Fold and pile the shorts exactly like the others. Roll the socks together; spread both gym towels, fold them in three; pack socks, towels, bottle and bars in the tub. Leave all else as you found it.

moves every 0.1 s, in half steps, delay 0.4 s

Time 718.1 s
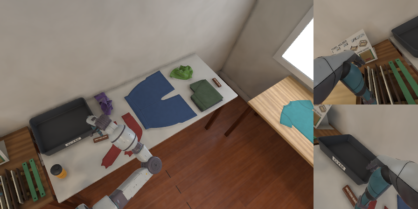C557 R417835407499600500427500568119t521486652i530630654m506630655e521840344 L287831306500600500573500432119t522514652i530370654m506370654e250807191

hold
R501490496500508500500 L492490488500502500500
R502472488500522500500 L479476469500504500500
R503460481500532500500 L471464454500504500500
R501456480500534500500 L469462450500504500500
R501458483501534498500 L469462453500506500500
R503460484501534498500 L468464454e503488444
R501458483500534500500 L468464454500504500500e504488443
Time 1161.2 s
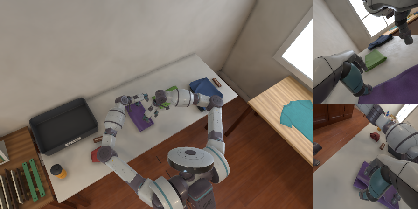C557 R522864449515599509416517448055t521520653i530595655m506596654e645821464 L503871493534591525427542447055t521480654i530404655m506404655e445842359

L497500500
hold
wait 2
R506494502499504502500t500501500i500499500 L498488496499498502500t500503500i500497500m500497500
R512488508499508502500t500505500i500497500m500498500 L495472490497496503500t500507500i500494500m500493500
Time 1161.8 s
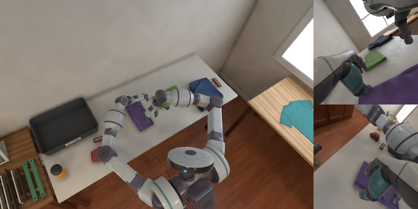C557 R522864449515599509416517448055t521520653i530595655m506596654e645821464 L502871493534591525427542447055t521480654i530404655m506404655e445842359

R520478514499514504500t500501500i500499500m499500500 L492450482496494505500t500510500i500491500m500490500e477456483
R524472518498518506500t500504500i500497500m500498500 L490440475495490506500t500511500i500489500m500489500e471444478
R529466525496524507500t500499500i500501500m500499500 L482444466495484506500t500511500i500489500m500489500e461442459
R530466526496526507500 L478456455495478506500t500511500i500489500m500490500e456446450
R530470526498526509500 L469462444495474506500t501511500i500490500m500490500e451448432
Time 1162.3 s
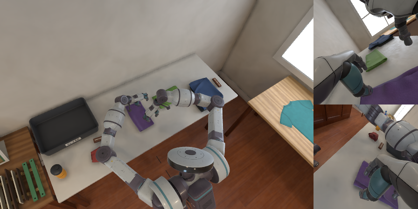C557 R523862450514599508414516451051t522523653i530594655m506595654e647821463 L502867492533591524427541445064t521484654i530400655m506399655e443840358

R527476523498526509500m500501500 L466466435495470503500t501511500i500490500m500489500e448444416
R525482524499528507500 L465470428496468502500t500511499i500491500m500489500e450440410
R523486522499528504500 L463474421496470502500t500510498i500490499m500489500e456440407
R522490521500528503500 L461478417495470503500i500494499
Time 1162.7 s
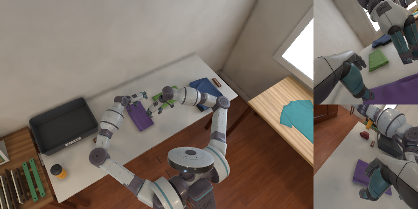C557 R529855455510599503406510467051t521523653i530594655m506594654e657819461 L497856484525594524434535434092t521498654i530385655m505386655e436828350

R522490521502528504500 L459480415495468503500i500497499
R522490521502528504500 L459484415495468503500
R520490523502528504500 L459486415495470503500
R519492521500528503500 L462492418496470502500e483476412
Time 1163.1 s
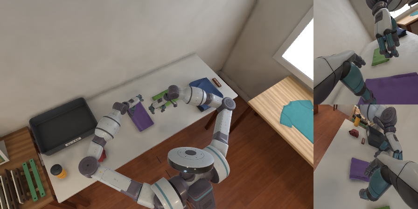C557 R534851460505600501401505487052t521522653i530594655m506595654e666818458 L489851468517595526450531419119t521512653i530372654m505371655e425816332

R519494521502528501500 L463496421496468502500e488476416
R519494521503528503500 L463500423494468500500
R517494520502528504500 L464502425494468500500
R514494520502528504500 L466506426494468500500
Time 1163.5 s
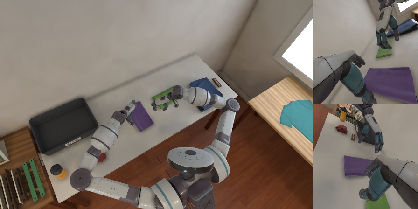C557 R539849465503600501400502508052t521522653i530594655m506595654e673817455 L481847449509596526470528409119t521514652i530370654m505370655e419807311

R513494522502528504500 L466508426496466502500
R513494522502528504500e514492493 L466510426497466500500e503504432
R513496519500528503500e511490493 L466512426497468500500e500504432
R510496516502528501500 L467516425494468500500e504504437
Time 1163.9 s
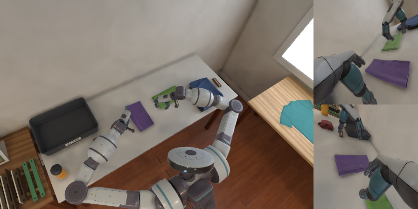C557 R542848469500600501404500529052t521522653i530594655m506595654e678816452 L473848433503597525492525404119t521514652i530370653m505370655e417805293

R507496516503528503500 L467520427494468500500
R505498515503524503500 L469522434496470502500
R504500514500522503500 L474520444496474502500
R502500510502516501500 L481516458496480499500
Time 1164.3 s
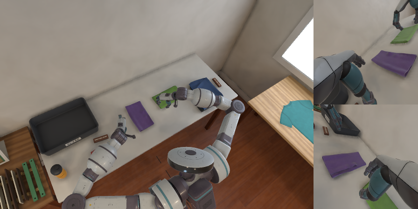C557 R545847474498600501412498548052t521522653i530594655m506595654e682815451 L465850417497597524516524404119t521514652i530370653m505370655e417807278

R502500507502512501500 L486514470497486500500
L495508485
L498504496
L500500500497500500500
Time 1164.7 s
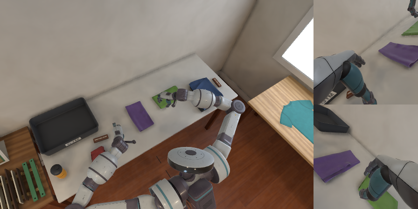C557 R546846477496600503421496562052t521522653i530594655m506595654e682814450 L460854404493597521534522409119t521514652i530370653m505370655e418809266

hold
hold
hold
hold
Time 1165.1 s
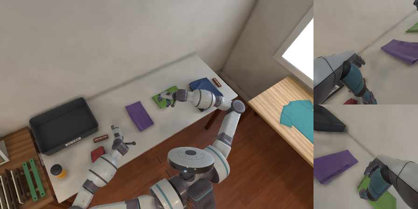C557 R546846477496600503425495566052t521522653i530594655m506595654e682815450 L458856400492598520540521411119t521514652i530370653m505370655e419810263

R500502500
R497502500
hold
R500500500
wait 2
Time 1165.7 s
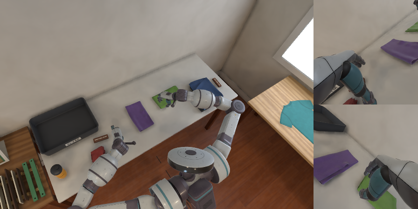C557 R546847477496600503425495566052t521522653i530594655m506595654e682815451 L458856400492598519540521411119t521514652i530370653m505370655e419810263

hold
B500502500
B499507500
B499513500
B498518500
B498523500
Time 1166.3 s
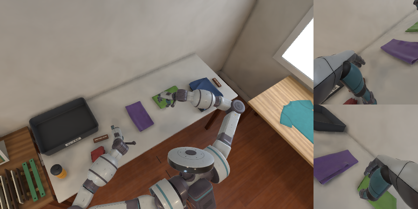C557 R546847477496600503425495566052t521522653i530594655m506595654e682815451 L458856400492598519540521411119t521514652i530370653m505370655e419810263

B498528500
B497532500
B497534500
B497536500
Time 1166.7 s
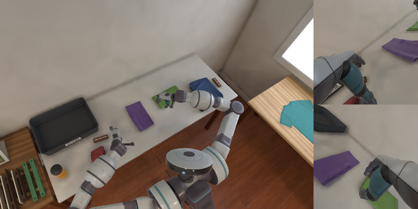C557 R542847475496600503425495566052t521522653i530594655m506595654e678815448 L455855397492598519540521411119t521514652i530370653m505370655e415810261

B497537500
B497536500
B497535500
B497533500
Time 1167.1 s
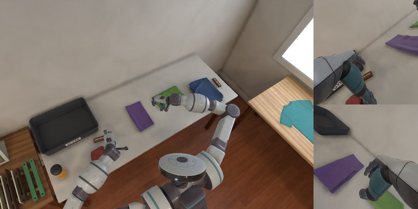C557 R532847466496600503425495566052t521522653i530594655m506595654e668815439 L444856389492598519540521411119t521514652i530370653m505370655e405810252

B497530500
B498526500
B498521500
B498516500
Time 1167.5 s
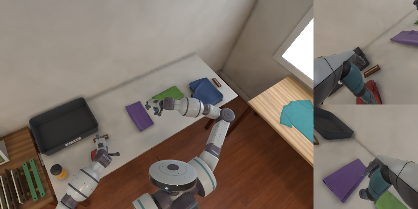C557 R520847456496600503425495566052t521522653i530594655m506595654e656815430 L432856379492598519540521411119t521514652i530370653m505370655e393810242

B499511500
hold
hold
hold
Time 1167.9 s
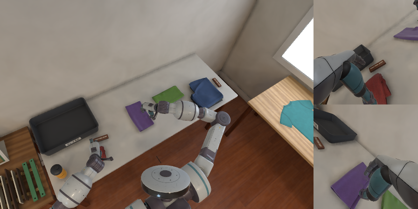C557 R511847449496600504425495566052t521522653i530594655m506595654e647815422 L423856372492598519540521411119t521514652i530370653m505370655e384810235

hold
hold
hold
hold
